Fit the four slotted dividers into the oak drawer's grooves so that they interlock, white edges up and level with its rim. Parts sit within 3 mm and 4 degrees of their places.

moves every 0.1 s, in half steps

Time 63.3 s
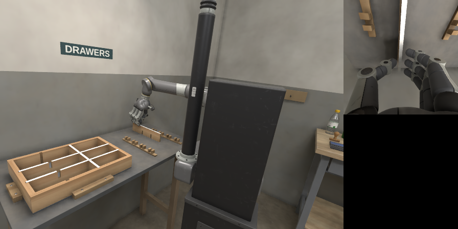C516 R452606558478597506439491421019t500477675i530521678m500520678r470521678e554543508

R500538500501500502500
R500526500
R502512499
hold
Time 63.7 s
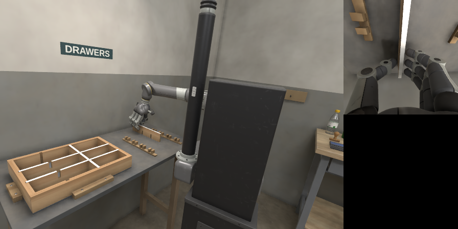C516 R452612558478597506439491421019t500477675i530521678m500520678r470521678e555547509

hold
Rt500503500i500496500m500495500r500496500
Rt500504500i500495500
Ri500495500m500494500r500495500
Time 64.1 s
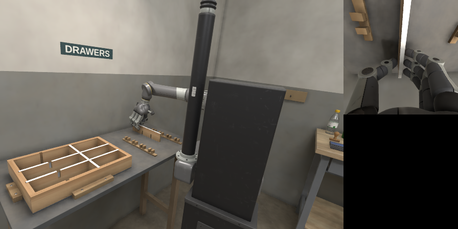C516 R452612558478597506439491421013t500480675i530517678m500516678r470518678e556547509

Rt500504500i500495500m500494500r500495500
Rt500504500i500495500m500494500r500495500
Rt500504501i500495500m500494500r500495500
Rt500499500i500494500m500499499r500495500
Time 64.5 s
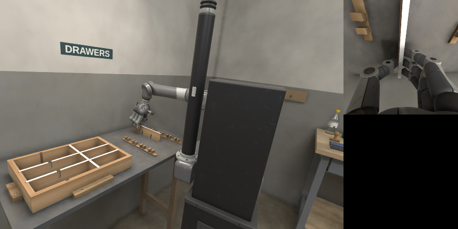C516 R452612558478597506439491421006t500482676i530512679m500512679r470513678e555547509

Ri500498500r500495500
Rt500502499m500497499r500499500
Rt500511497i500496498m500494499r500498499
R500500500t500519493i500492496m500490497r500495497
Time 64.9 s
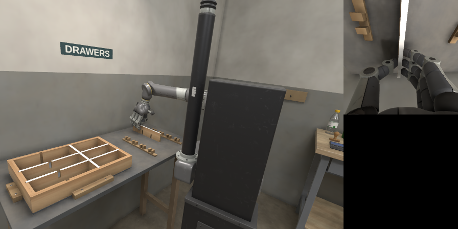C516 R452612558478597506439491421004t500483676i530511679m500511679r470511678e556547509

Rt500523490i500489495m500487495r500490495
Rt500521490m500487494
Ri500489495m500486494
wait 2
R500484500
R500466500
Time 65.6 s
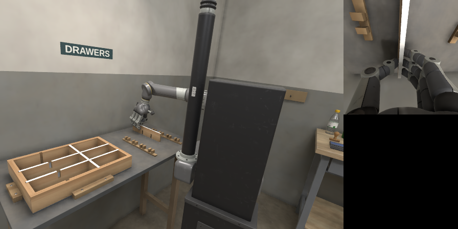C516 R452611558478597506439491421003t500484676i530511678m500510678r470511678e555546509

R502438499
R500418496e491458491
R491408484e484454488
R480416465e479452487
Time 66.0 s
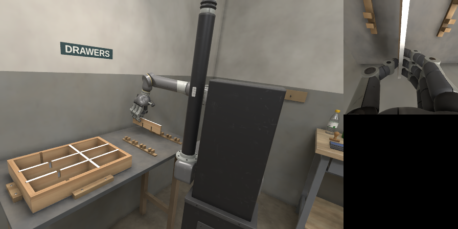C516 R451595557477597507439491421003t500484676i530511678m500510678r470511678e554538507

R468444438501500497500e482466487
R456476417e481482490
R449496409e477492492
R449500409e473494492
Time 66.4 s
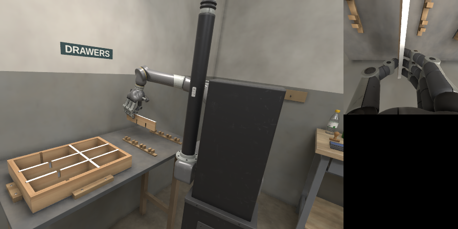C516 R442588540478597507439492421003t500484676i530511678m500510678r470511678e550533505

R449498409e469496490
R448498407e464496488
R450500406e458496487
R451498408497500499500e459496484
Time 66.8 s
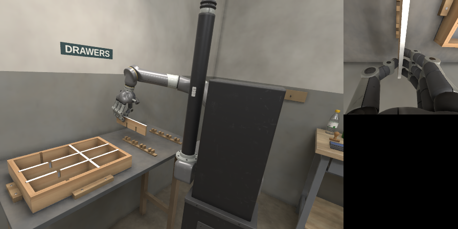C516 R430588520479597507439492421003t500484676i530511678m500510678r470511678e542532502

R451498408e455498481
R449500409e452498479
R449500409e448500476
R450498406e446498473
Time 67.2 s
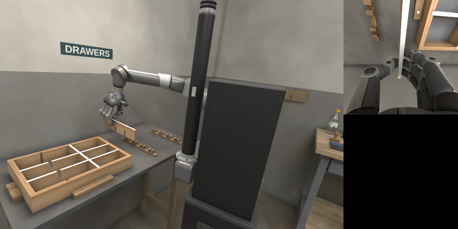C516 R419588500479598506439492421003t500484676i530511678m500510678r470511678e532531498

R451500408t500520491m500485493e444498469
R449500409e444498465
R449500409e442500461
R451498408e440502458
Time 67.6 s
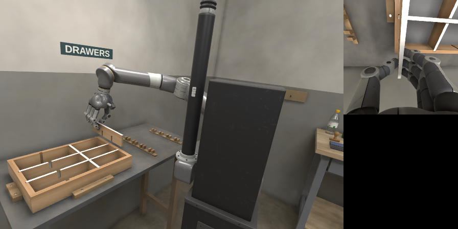C516 R407588480479598506439492421003t500484676i530511678m500510678r470511678e519531490

R451498408e441504455
R450500406e439502449
R449500409e439502445
R449498409e441502439
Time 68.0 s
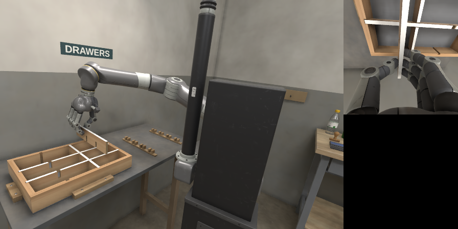C516 R396588460479598506439492421003t500484676i530511678m500510678r470511678e506531479

R451498408497500499500e442504434
R451498408e444504428
R452500410e446506425
R453500412e452506422
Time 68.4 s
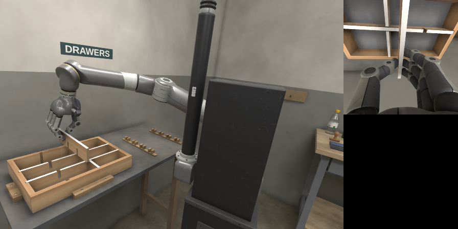C516 R385588440480598505438492422003t500484676i530511678m500510678r470511678e493532463

R460500424e457510428
R467500441
R478506460
R484514472
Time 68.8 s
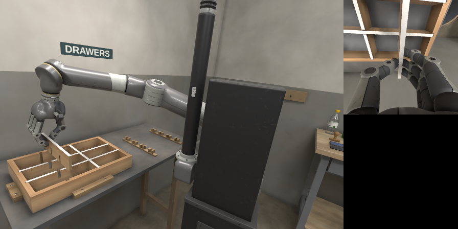C516 R377589426480598505438492422003t500484676i530511678m500510678r470511678e485534449

R492518486
R497518495
R500510500
R502502499
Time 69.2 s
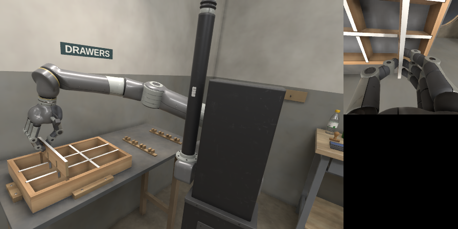C516 R376593424480598505439492422003t500484676i530511678m500510678r470511678e484536447

hold
hold
hold
R500508500
R500514500502500499500t500519491m500484492r500491496
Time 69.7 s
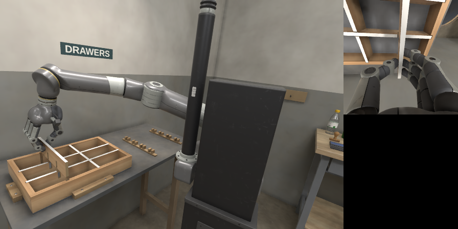C516 R376593424479598505439491422003t500484676i530511678m500510678r470511678e484536448

R500514500
R502508499
R502508499
R501510502
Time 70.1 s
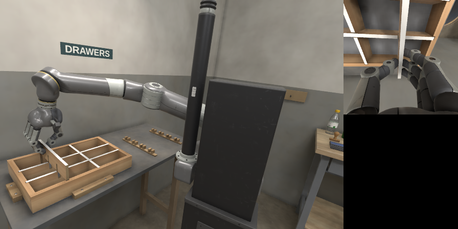C516 R376596424480598506439492421003t500484676i530510678m500510678r470511677e484537448

R500518500
R502522499
R502526499
R501528502
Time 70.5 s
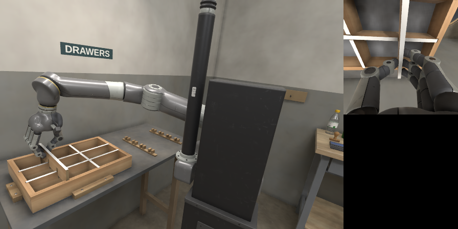C516 R376601424480598506439492421003t500484676i530510678m500510678r470511677e484539449

R501528502e497522506
R500528500
R500528500
R502526499
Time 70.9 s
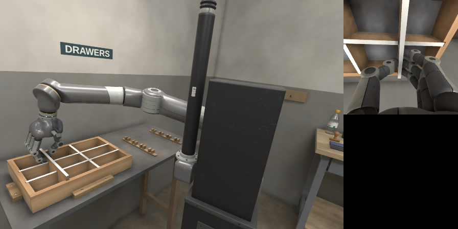C516 R376607424480598506439492421003t500484676i530510678m500510678r470511677e484543450

R502520499
R502514499
R502508499
hold
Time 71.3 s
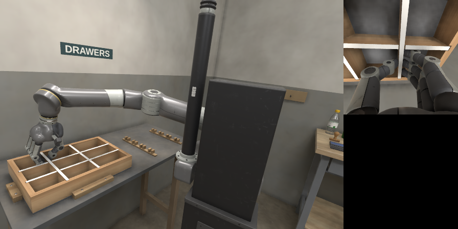C516 R376611424480598506439492421003t500484676i530510678m500510678r470511677e484545451

hold
R500500500t500515494i500492497m500487494r500493497
Rt500505498i500497499m500496498r500498499
Rt500499500i500501500m500501500r500501500
Rt500498500i500502500m500502500r500502500
Rt500497500i500503500m500503500r500503500
Rt500496500i500504500m500504500r500504500
Rt500493500i500508500m500508500r500507500
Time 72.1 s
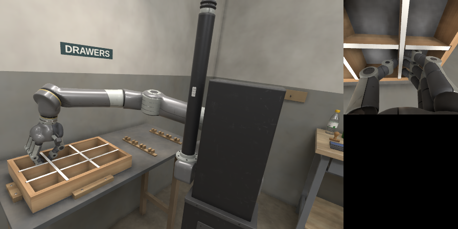C516 R376611424480598506439492421010t500481676i530514678m500514678r470514678e483545450

Rt500496500
Rt500498500
hold
R502496499
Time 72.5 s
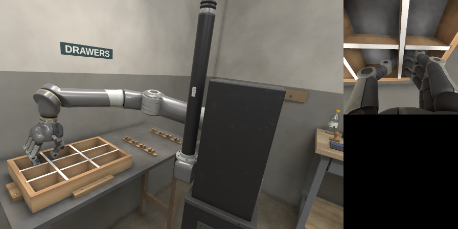C516 R376611424480598506439492421020t500477676i530520678m500520678r470520678e483545450

R502484499
R503464501
R504436500
R512416493499500503500t500497500i500504500m500504500r500505501e509460504
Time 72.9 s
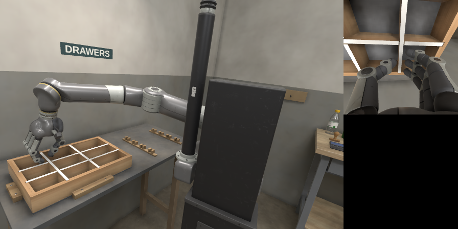C516 R376603424480598506439492421020t500477676i530521678m500521678r470520678e484540450

R537418480497500504500t500488500i500512500m500513500r500513501e526458534
R564434471498500505500t500480500i500518500m500518500r500519500e540458560
R579452465498500508500t500474500i500524500m500524500r500524500e546466570
R587466458496500509500t500479500i500520500m500520500r500520500e548478569
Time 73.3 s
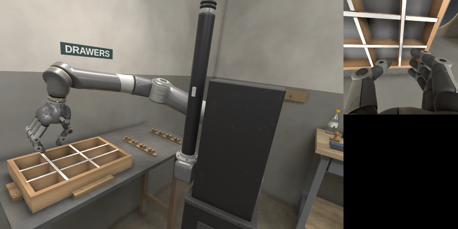C516 R388588418475597505439488422053t500461676i530537679m500537679r470537678e492532461

R592472455496498509500r500513500e546482561
R595472454495498507500e544484554
R595470454495500507500e541484546
R594472455496500509500e538486539
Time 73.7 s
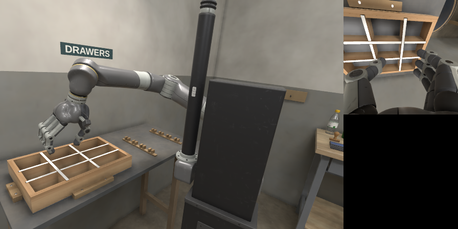C516 R408582408467594502441481422079t500448676i530550679m500550678r470550678e502528474

R585476459497498506500e530490529
R572478464496498505500e522492520
R552484473497500504500
R532490484
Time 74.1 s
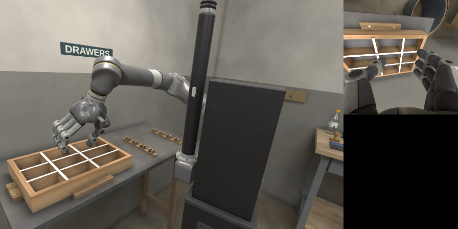C516 R424577400461592500443476422079t500448676i530550678m500550678r470550678e508526479

R516496491
R507500496497500499500
hold
R500500500500500500500
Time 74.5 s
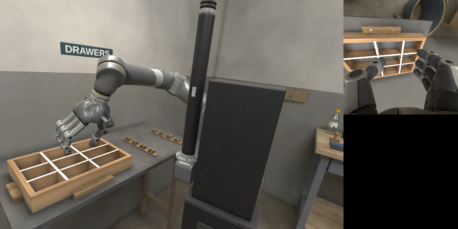C516 R426576399461592499443475422079t500448676i530550678m500550678r470550678e509525479

hold
hold
hold
hold
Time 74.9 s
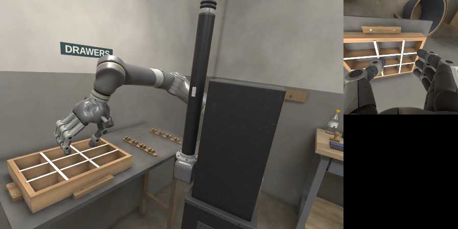C516 R426576399461592500443475422079t500448676i530550678m500550678r470550678e509525479

hold
hold
hold
hold
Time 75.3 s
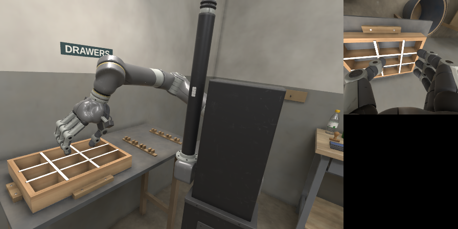C516 R426576399461592500443476422079t500448676i530550678m500550678r470550678e509525479

hold
hold
hold
hold
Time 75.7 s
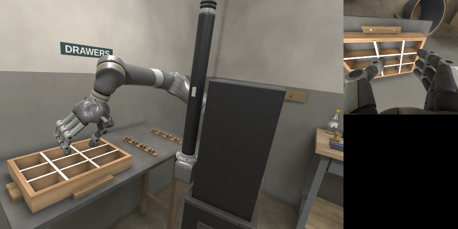C516 R426576399461592500443476422079t500448676i530550678m500550678r470550678e509525479

done
